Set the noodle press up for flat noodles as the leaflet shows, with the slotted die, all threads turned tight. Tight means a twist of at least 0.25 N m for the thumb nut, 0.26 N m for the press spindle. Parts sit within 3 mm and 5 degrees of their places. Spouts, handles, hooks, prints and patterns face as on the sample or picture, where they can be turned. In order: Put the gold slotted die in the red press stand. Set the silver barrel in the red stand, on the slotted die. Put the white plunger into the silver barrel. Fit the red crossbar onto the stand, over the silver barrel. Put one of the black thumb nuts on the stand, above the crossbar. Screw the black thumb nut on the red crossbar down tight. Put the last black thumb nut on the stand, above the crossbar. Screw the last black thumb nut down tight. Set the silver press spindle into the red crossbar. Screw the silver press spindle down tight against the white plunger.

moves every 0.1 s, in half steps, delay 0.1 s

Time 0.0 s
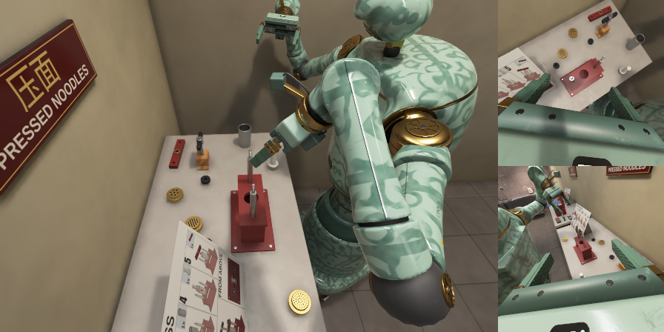C545 R519575466475528407403496525110e560626529 L509590351457585531566505575110e552586279

hold
R502498499
R503496495498498501500
R505490490495494504500e497500500
R507484484492488506500e498496501
R511478475489486509500e494496500 L503498500
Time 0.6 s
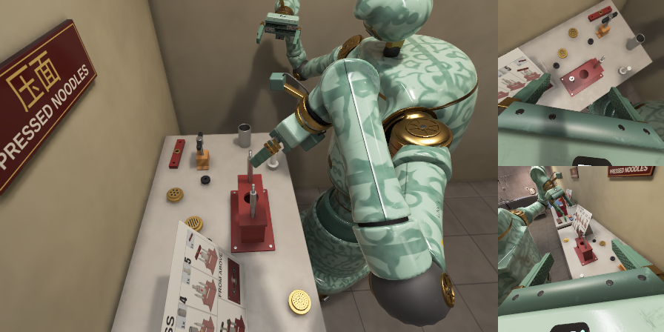C545 R519574465476526406403495523110e560626529 L509590351457585531566505575110e552586279

R514470470484482509500e492498496
R517464467479478510500e490498498
R518454466475478511500e489496496
R520446465468476509500e488496495
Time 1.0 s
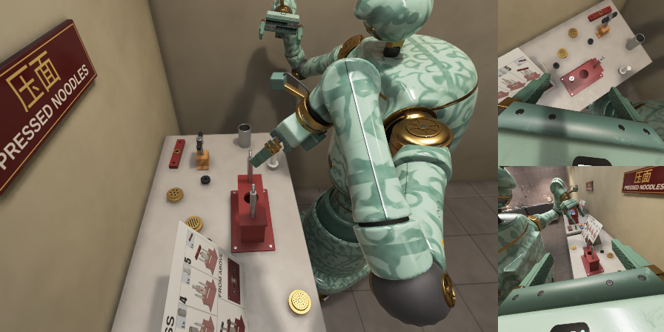C545 R522568459488514402401490510110e558624528 L510590351457585531565506575110e552586279

R520440465463476505500e488496495
R518434469459476501500e486494496
R511426475455478496500e485494494
R500422482451482489500e484492493
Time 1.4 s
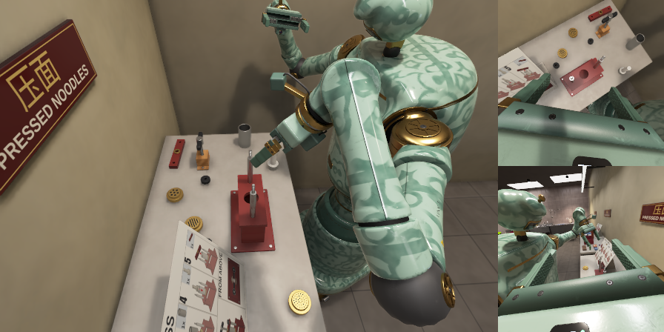C545 R526555451506488401401486496110e555623528 L510590351457585531565506575110e552586279

R487422488449486480500e484494493
R467426491450490472500e482492494
R442436494452496462500e482490494
R420452492459502451500e484490493
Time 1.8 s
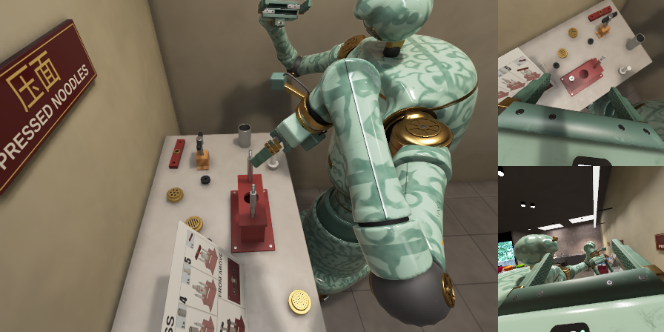C545 R523539448512453413401496488110e551620527 L510590351457585531565506575110e552586279

R397474487467508442500e482490491
R378500477474514435500e481488493
R365532467486520431500e479486491
R360564458500524429500
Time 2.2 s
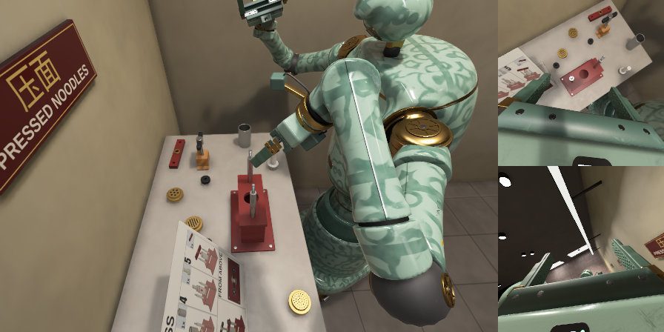C545 R501532445484432428406533489110e546617525 L510590351457585531565506575110e552586279

R366590453513526432500e475478489
R378612451525528434500e473474489
R393632451538528437500e471470488
R414644457548524442500e470466486
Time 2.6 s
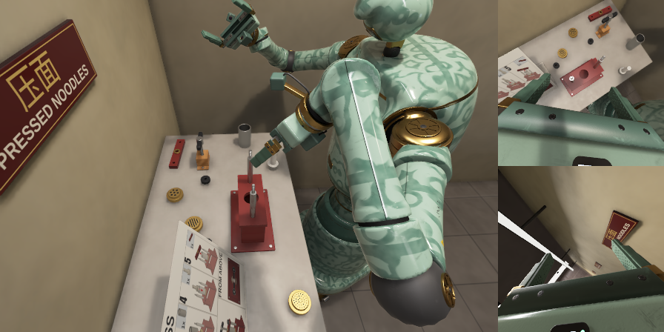C545 R472551435442456432433574509110e541613522 L510590351457585531565506575110e552586279

R436648468557520447500e470462486
R458646481562516453500e470460486
R476638494565512456500e471458485
R490630506566508460500e473458484
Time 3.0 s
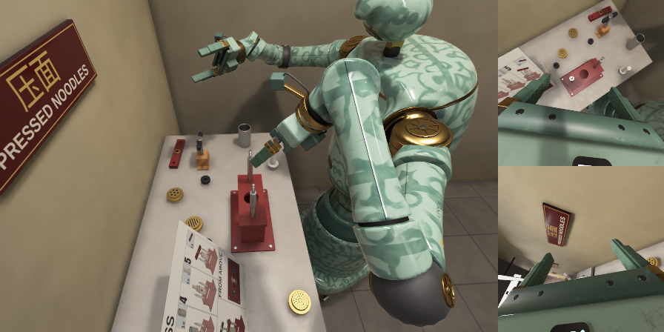C545 R457582428424510436470582549110e535606519 L510590351457585531565506575110e552586279

R504616517565504466500e477458485
R513604528562500468500e480462486
R518588537559498471500e483464486
R522572542556496474500e484466484
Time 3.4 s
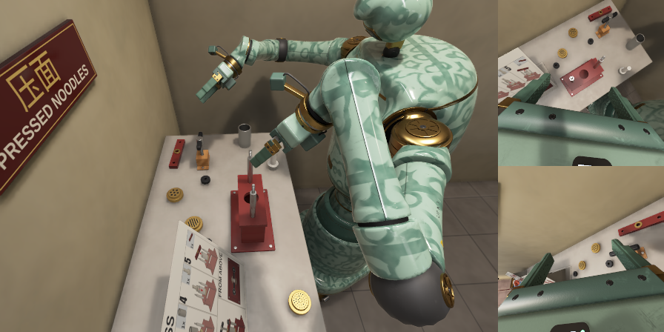C545 R457608431430556455492555583110e530598516 L510590351457585531566506575110e552586279

R522556544552494477500
R520544543546494480500
R519532539537494482500
R517524533531494484500
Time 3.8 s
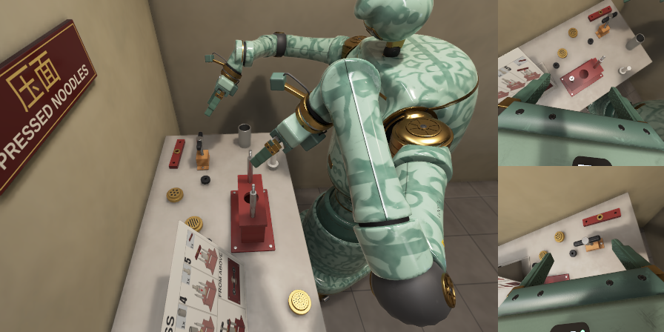C545 R461621441444580480495521598110e527592514 L510590351457585531566505575110e552586279

R515516530527496488500
R511510522519496492500
R506506513510498494500
R502502506
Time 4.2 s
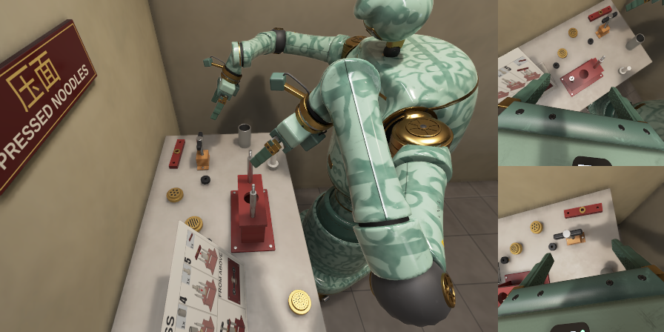C545 R465625447452588494492502600110e526588512 L510590351457585531566505575110e552586279

R501498502502500499500
hold
hold
hold
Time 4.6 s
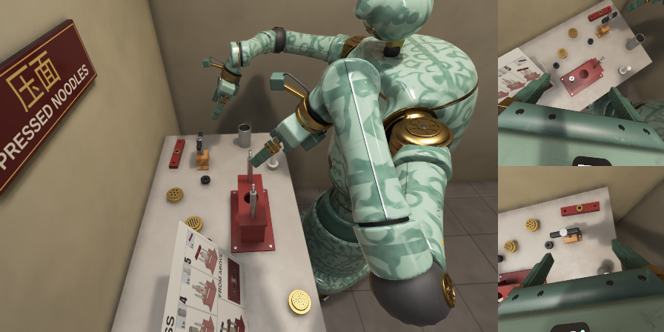C545 R465626448454589496492500600110e526587512 L510590351457585531566505575110e552586279

B501503504
B504511516
B508522533
B512533548
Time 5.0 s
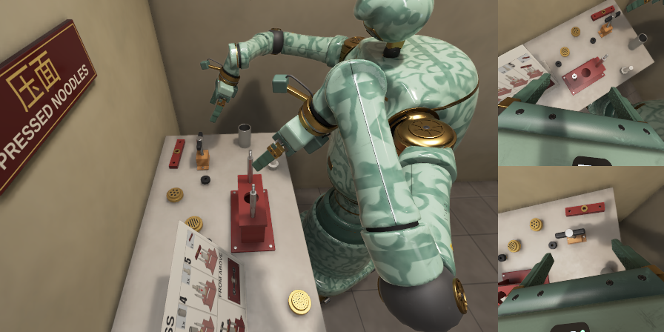C545 R463626441454588494489501599110e523587509 L510590346456585529563506577110e554586276

B514541559
R500500497501500502500 B515545565
R503498500 B515545566
B514542561
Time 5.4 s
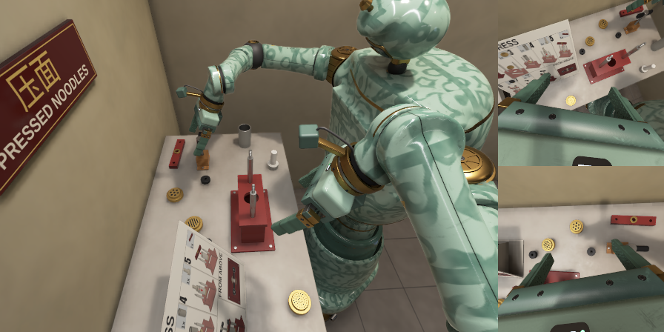C545 R453626394455588486471500596110e502588476 L517590310451585521548505588110e571586251

B512535551
B509526537
B505514521
hold
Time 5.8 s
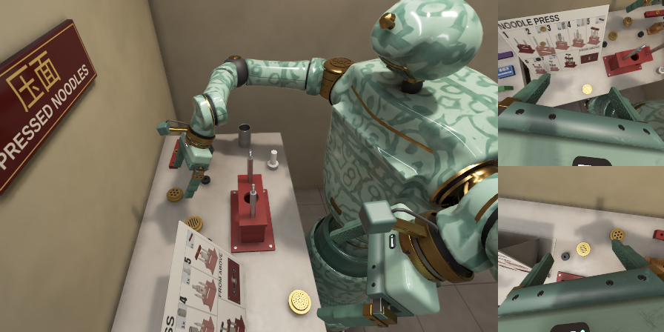C545 R452626358457588481458500591110e487588442 L527590283449585515535505593110e591586232

hold
hold
hold
hold
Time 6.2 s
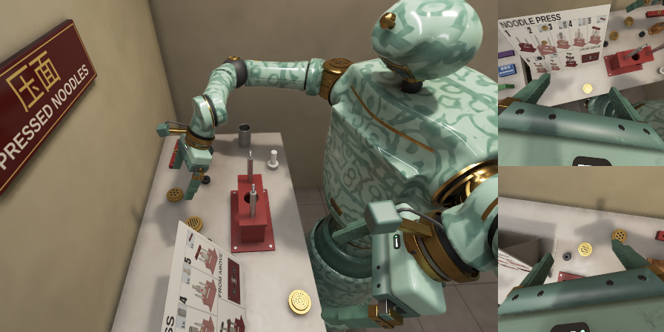C545 R452626359457588480458500591110e486588440 L527590284449585514535505593110e593586231

hold
hold
hold
hold
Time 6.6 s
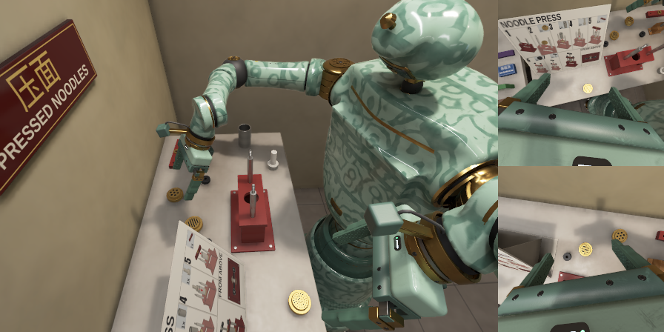C545 R452626358457588480458500591110e486588440 L527590284449585514535505593110e593586231

R504516502
R508538504500500500469
R505566503
R501588502
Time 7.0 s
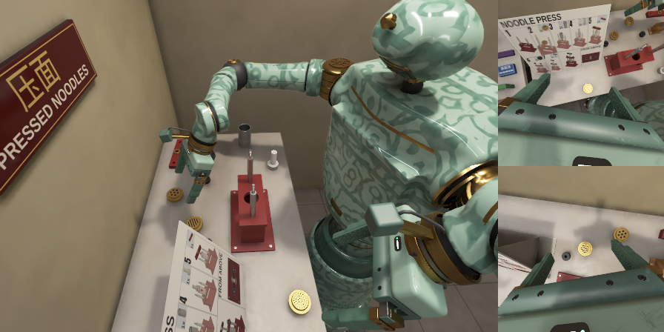C545 R452632359457588480458500591093e487590441 L527590284449585514535505593110e593586231

R500598500
R500598500
R501596502
R503588500
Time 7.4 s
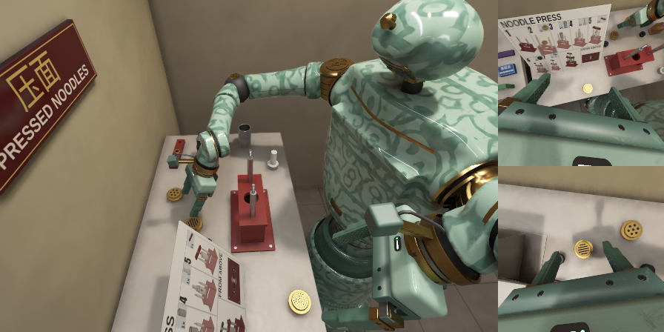C545 R452653359458588480458500591079e488602441 L527590284449585514535505594110e593586231

R502566499500502500500
R502542499
R501522502
R501510502
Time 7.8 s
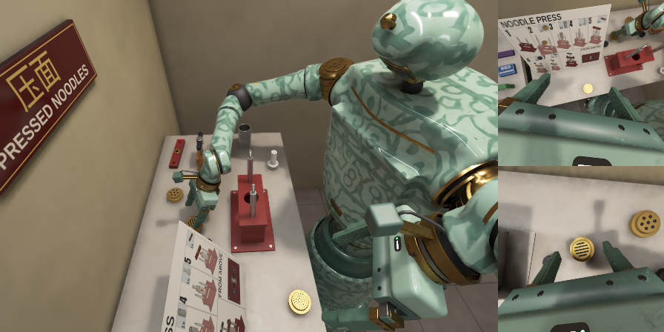C545 R452666359458589481458500591079e490609440 L527590284449585514535505594110e593586231

R500504503
hold
hold
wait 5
R500514497498498501500
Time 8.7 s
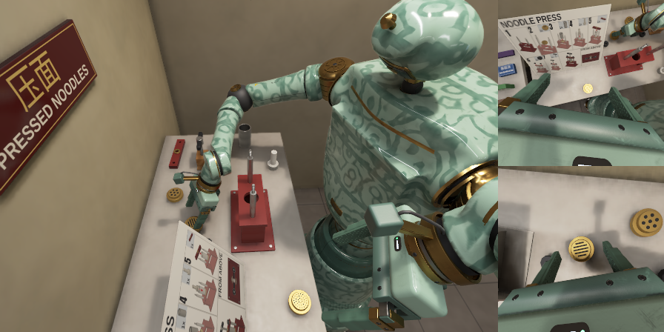C545 R452667359457588481458500591079e491610440 L527590284449585514535505593110e593586231

R498530494
R499534496
R500528497
R502526499
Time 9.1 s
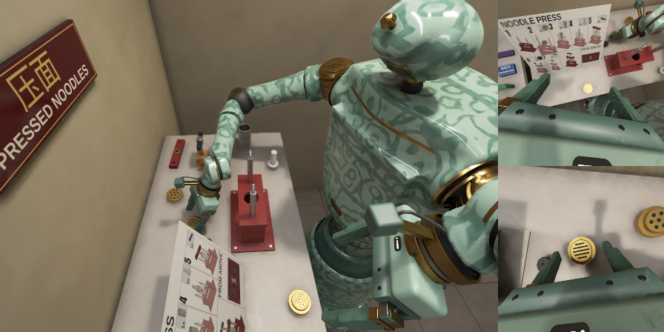C545 R452672358457588480457500590079e491613439 L527590284449585514535505594110e593586231

R503524500
R501514502
hold
R500500500
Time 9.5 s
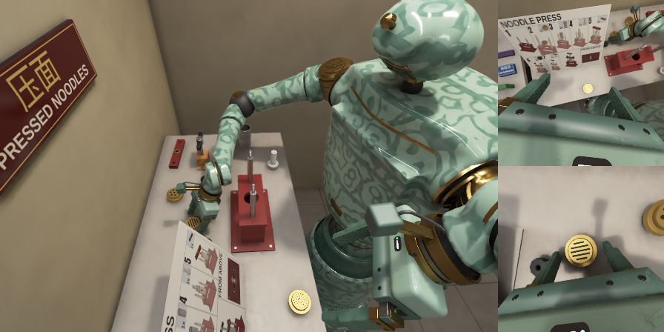C545 R452677358457588480457500590079e492615438 L527590284449585514535505593110e593586231

R500500500500500500471
hold
hold
hold
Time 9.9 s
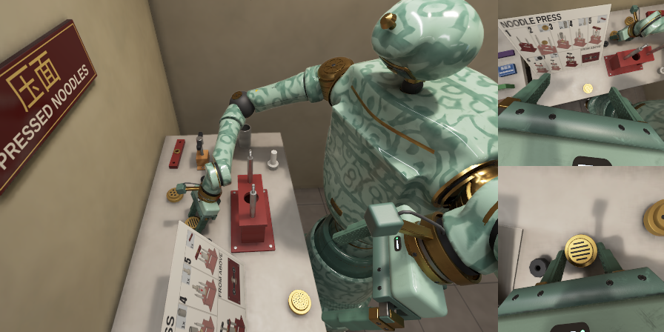C545 R452677358457588480457500590058e492616438 L527590284449585514535505593110e593586231

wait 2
R501474502500500500490
R501448502
R498420501500500497500
R500402500500498494500
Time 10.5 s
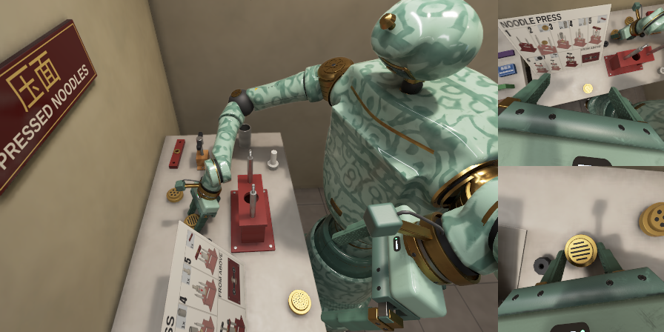C545 R452673358457588480457500590058e491613439 L527590284449585514535505593110e593586231

R503394500502498493500
R503394500503498495500
R503394500503498495500
R501392502502498493500
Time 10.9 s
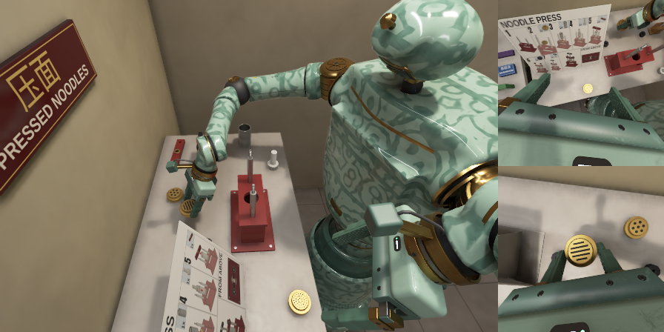C545 R452652358462590481456501590058e488602440 L527590284449585514535505593110e593586231

R501392502502498493500
R503394500502498493500
R502396499502498493500
R502402499502498496500
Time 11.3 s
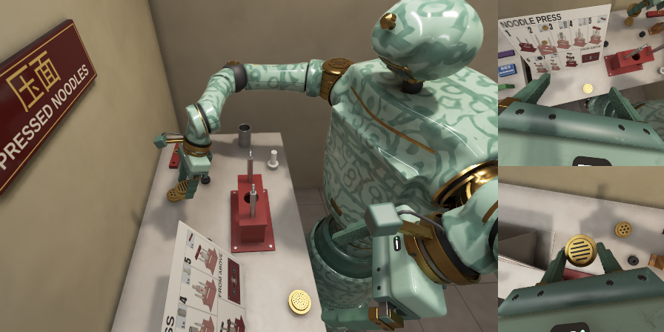C545 R453630358467593482455502589058e486589439 L527590284449585514535505593110e593586231

R503424500500498497500
R503446500
R500470500
hold
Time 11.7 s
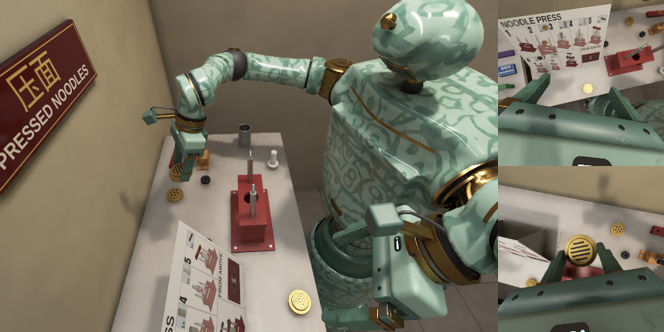C545 R453614358471594482454503589058e486579437 L527590284449585514535505593110e593586231

hold
R501496502
hold
B499505494
B497513483
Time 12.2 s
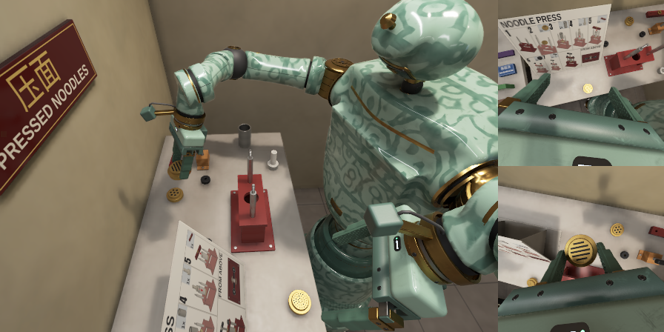C545 R453613359470594482454503589058e486578437 L527590284449585514535505593110e593586231

B496521471
B495529461
B493536452
B492542444
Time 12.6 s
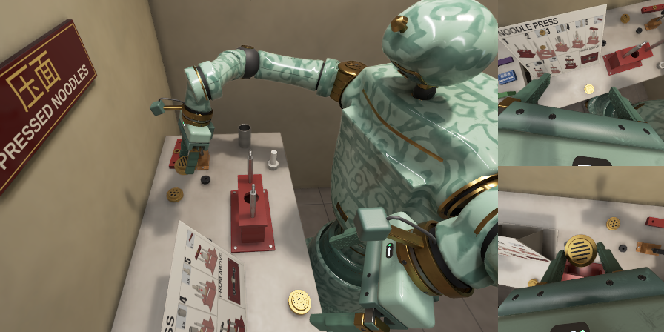C545 R457613364469594485463503593058e495578438 L524590282451585519544506590110e586586224

B492546439
B492549436
B492550435
B492549436
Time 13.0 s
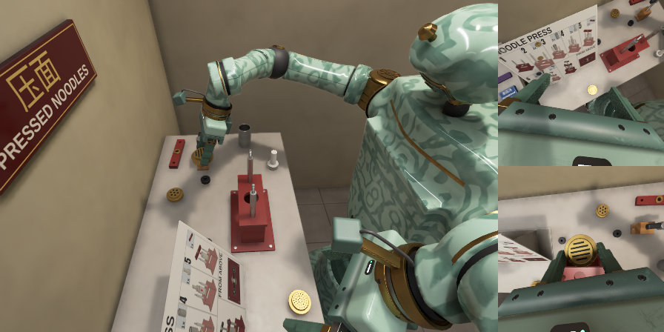C545 R467613372466594491481503598058e518578439 L518590280455585528560505580110e568586212

B493545440
B493541446
B494535453
B495528462
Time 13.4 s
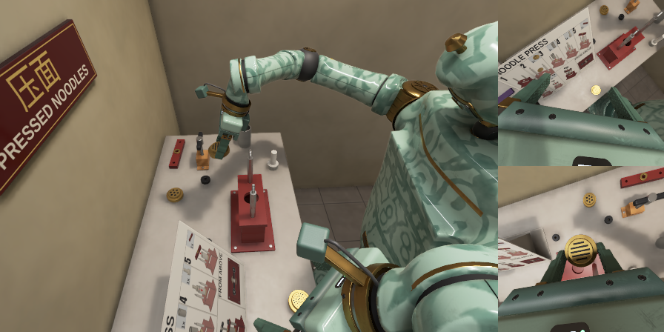C545 R478613378465594497499503600058e540578435 L511590278461585535573505568110e548586202

B496520474
B497511486
hold
hold
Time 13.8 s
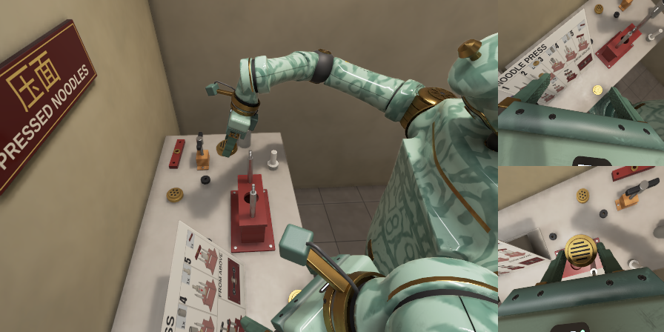C545 R482613380465594499506503600058e550578431 L508590278463585538578505563110e538586199

hold
hold
hold
hold
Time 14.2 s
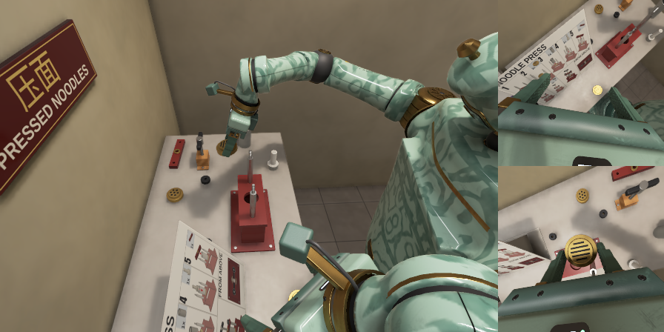C545 R482613380465594499505503600058e550578431 L508590278463585538577505563110e538586199

hold
R522484492
R546474480500498503500
R571474469501496507500
R589486459501494507500
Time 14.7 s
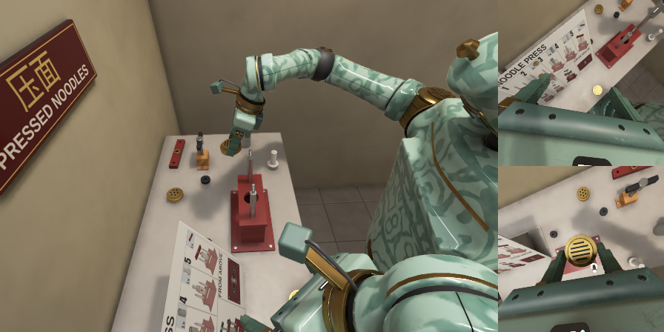C545 R486610378464593499505503600058e551576433 L508590278463585538577505563110e538586199

R587516458501494507500
R576550462502494509500
R551580473502494509500
R527598482501494507500
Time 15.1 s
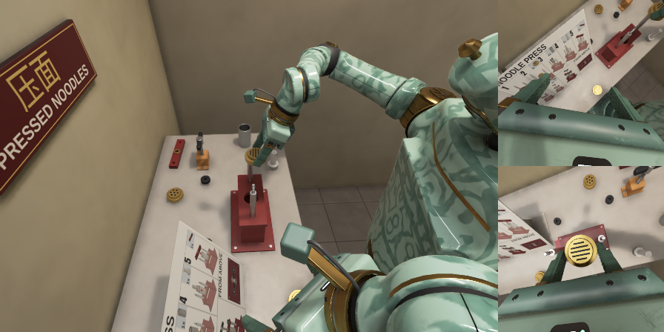C545 R504614370458591499500502600058e555576436 L509590278463585538577505563110e538586199

R509604489501492507500
R502596493501494507500
R499572496500496506500
R499548498
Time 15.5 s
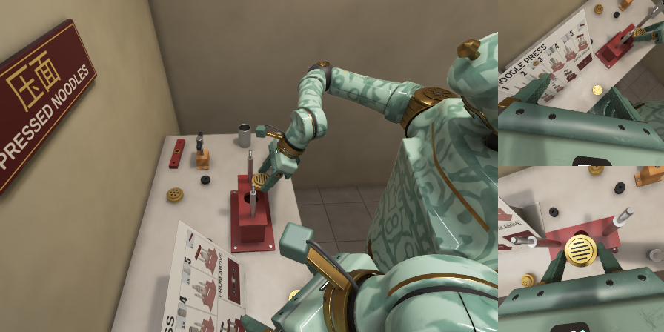C545 R506636367453588497496501600058e555591437 L508590278463585538577505563110e538586199

R498524501501500502500
R500510500
hold
R500498500
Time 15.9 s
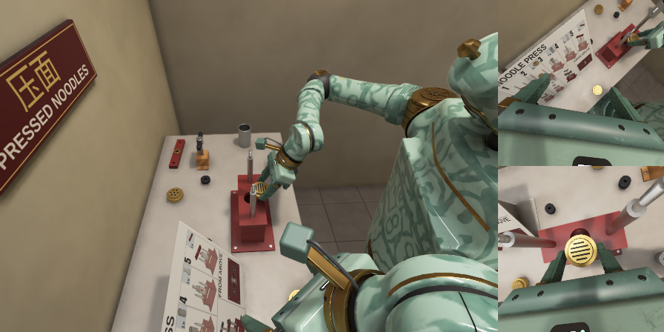C545 R506644367452588498495500600058e556597436 L508590278463585538577505563110e538586199

hold
hold
hold
R484500500
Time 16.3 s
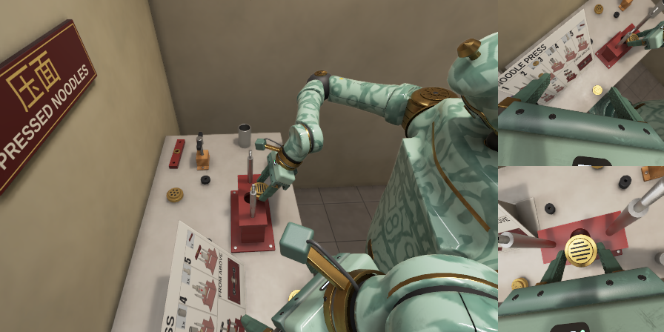C545 R506644367452588498495500600058e556597436 L508590278463585538577505563110e538586199

R467506499
R467512499
R477514498
R490514498
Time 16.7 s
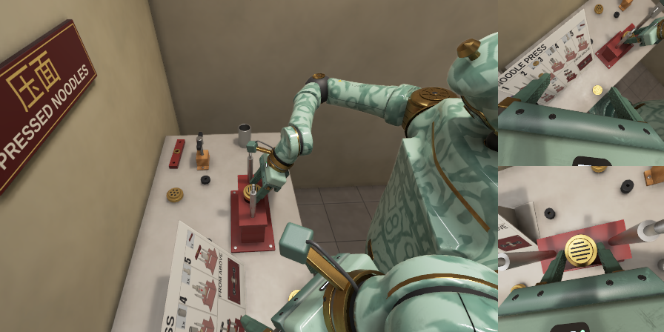C545 R500646367452588498495500600058e554598435 L508590278463585538577505563110e538586199

R500512500
R501510502
R503510500
R502506499
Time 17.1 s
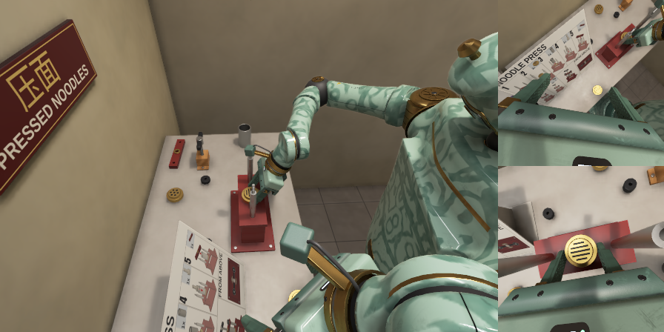C545 R499649367452588498495500600058e554601434 L508590278463585538577505563110e538586199

R500500500
hold
hold
R502498499
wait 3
R500500500500500500510
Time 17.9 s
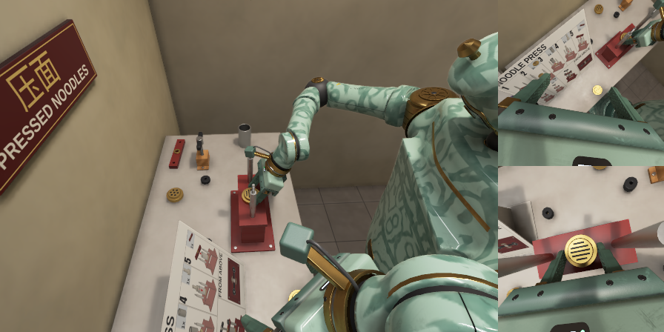C545 R499650366452588498495500600058e554601434 L508590278463585538577505563110e538586199

R500500500500500500507
hold
hold
hold
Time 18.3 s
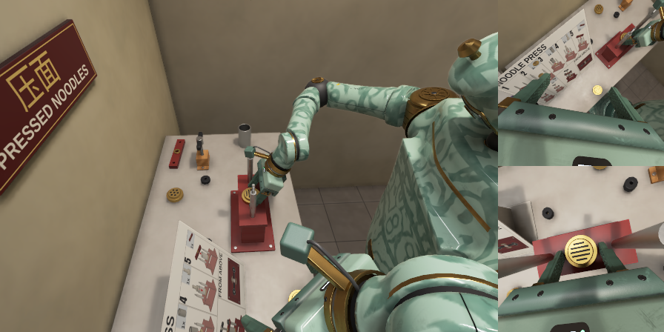C545 R499650366452588498495500600065e554601434 L508590278463585538577505563110e538586199

hold
R513480502
R527460504
R552456506
R570464512500502500500
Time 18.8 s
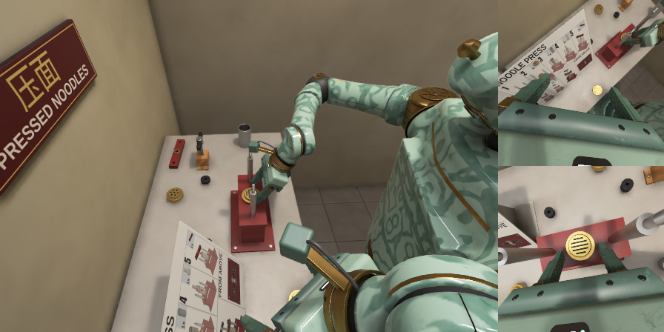C545 R503645367452588497495500600065e555599435 L508590278463585538577505563110e538586199

R558476548500508497500
R533486585502512496500
R504494604499512496500
R484498608499512496511
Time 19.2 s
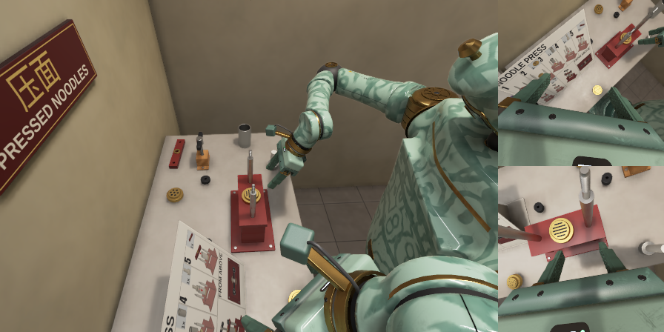C545 R513640379453588500501500600065e564594444 L508590278463585538578505563110e538586199

R475498610500514497500
R474498608500514497500
R474498608500514497500
R472498610500514497500
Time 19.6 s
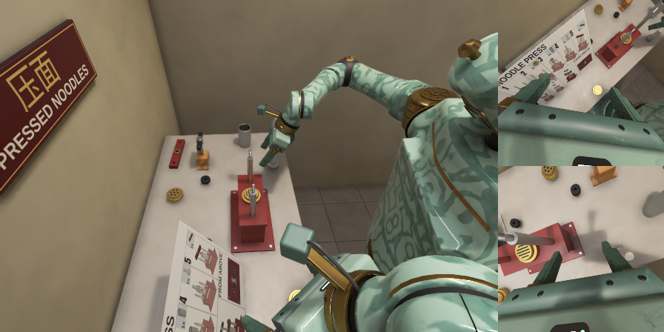C545 R508640403456589504511501599076e580592453 L508590278463585538577505563110e538586199

R472498610500514497500
R472498607500514497500
R472498607502514499500
R474496608502514499500
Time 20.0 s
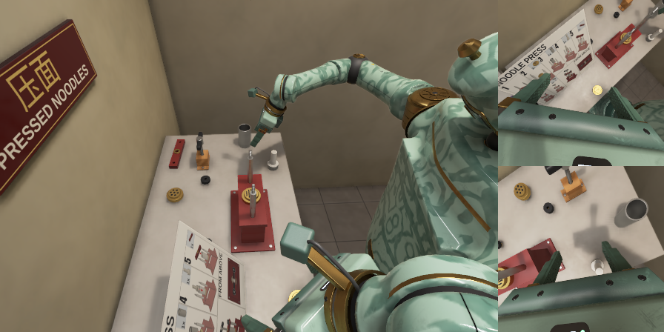C545 R502640427459591508521501598076e588591456 L509590278463585538577505563110e538586199

R474496608502514499500
R472500607502514499500
R473510601502512499500
R475520592503510500500
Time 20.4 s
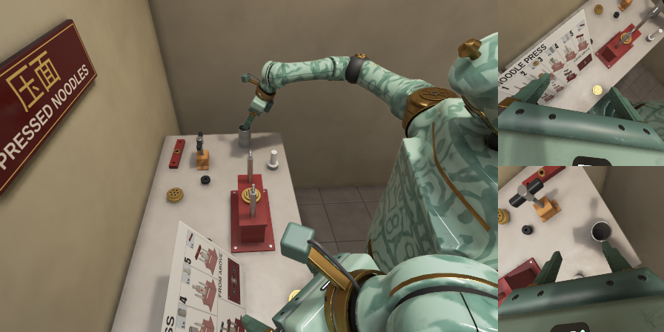C545 R496640451461591512531500595076e590591456 L509590278463585538577505563110e538586199

R485528563503506500500
R492528531
R496520511
R498510504
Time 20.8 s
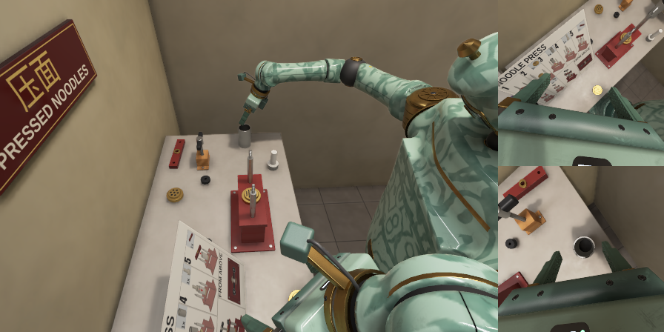C545 R494645463462591515534499594076e587594455 L508590278463585538577505563110e538586199

hold
R500500500
Re498490501
hold
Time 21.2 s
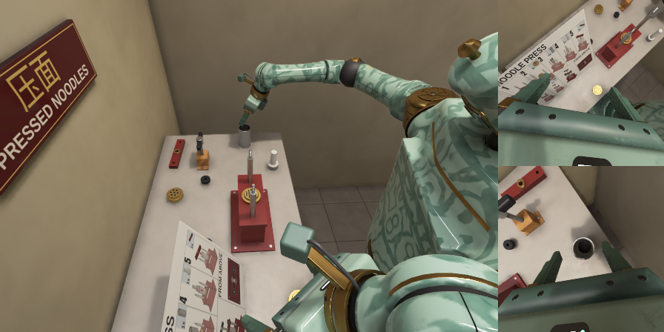C545 R493647463462591515534499594076e587594455 L508590278463585538577505563110e538586199

hold
hold
R501522502500502500500
R501544502
